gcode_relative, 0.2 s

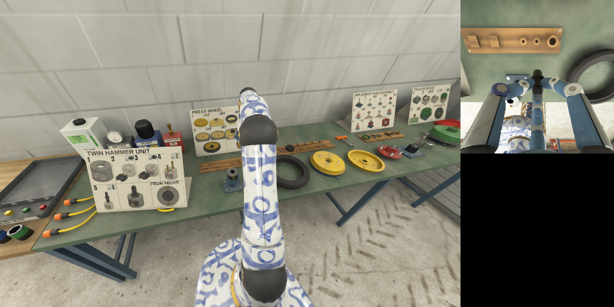R 553 -240 1060, 1 0 -100, -70 -71 -1, 12, tips 0 -14 147, 13 8 146, -12 7 146. Base. Camera 15 113 1557, 67 -34 -66, -45 -89 0

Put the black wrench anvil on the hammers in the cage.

G91 G1 X-25.1 Y33.6 Z5.9 A0.0 B0.0 C0.0 S0.4
